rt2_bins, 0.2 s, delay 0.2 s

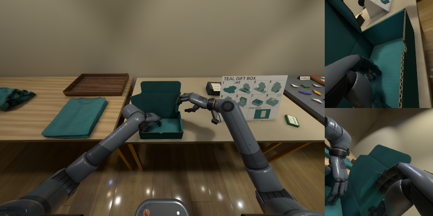R 574 -122 948, 33 53 -78, 41 67 63, 39, tips 17 18 123, 26 76 124, 6 71 124, -15 75 121. L 535 57 799, 1 1 -100, -61 79 0, 70, tips 17 -4 123, 28 -90 125, 6 -90 124, -16 -90 121. Base. Head 0 45. Camera 129 -1 1380, 71 0 -71, 0 -100 0

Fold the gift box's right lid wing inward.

0 124 114 127 122 132 146 147 128 128 128 128 128 128 128 129 128 128 128 128 128 128 128 128 128 128 67 128 128 128 128 128 128 128 128 128 128 128 128 128 128 128 128 128
